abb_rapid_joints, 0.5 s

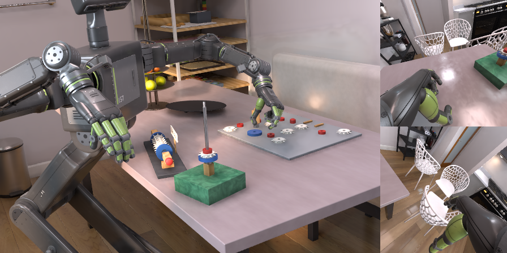R joints 95 112 -66 130 -96 84 -142, 299 -462 267, 0 0 -100, 94 -35 -1, 96, tips 15 -12 123, 21 106 124, 4 106 125, -13 107 122, -28 104 102. L joints 89 61 -100 98 114 -41 0, 485 188 112, -24 -36 -90, -84 54 0, 37, tips 15 -11 113, 15 -82 113, 6 -44 74, -10 -40 66, -21 -40 59. Torso joints 337. Base. Camera 816 -1284 604, -35 89 -30, 93 35 -8
T_ROB_R: MoveAbsJ [95.2,111.5,-66.3,129.9,-95.9,84.3,-141.7], vmax, fine, tool0;
T_ROB_R: g_MoveTo 96.0;
T_ROB_R: Set_thumb [15.0,-12.0,123.1];
T_ROB_R: Set_index [21.1,105.6,124.2];
T_ROB_R: Set_middle [4.0,106.3,125.3];
T_ROB_R: Set_ring [-12.5,106.7,121.6];
T_ROB_R: Set_little [-28.1,104.4,102.2];
T_ROB_L: MoveAbsJ [88.5,61.0,-99.7,98.3,114.2,-41.3,-0.4], vmax, fine, tool0;
T_ROB_L: g_MoveTo 36.6;
T_ROB_L: Set_thumb [15.0,-11.2,112.7];
T_ROB_L: Set_index [14.7,-82.0,113.4];
T_ROB_L: Set_middle [6.5,-43.5,74.2];
T_ROB_L: Set_ring [-9.6,-40.3,66.0];
T_ROB_L: Set_little [-21.4,-39.5,59.2];
Set_torso [337.3];
Set_base [0.0,0.0,0.0];

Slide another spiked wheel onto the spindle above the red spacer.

T_ROB_R: MoveAbsJ [95.2,111.5,-66.4,130.0,-96.0,84.2,-141.7], vmax, fine, tool0;
T_ROB_L: MoveAbsJ [84.3,71.7,-101.6,91.7,112.0,-33.6,3.4], vmax, fine, tool0;
T_ROB_L: Set_thumb [14.9,-11.1,112.6];
T_ROB_L: Set_index [14.7,-81.9,113.4];
T_ROB_L: Set_middle [6.5,-43.5,74.3];
T_ROB_L: Set_ring [-9.6,-40.0,65.5];
T_ROB_L: Set_little [-21.2,-39.4,58.5];
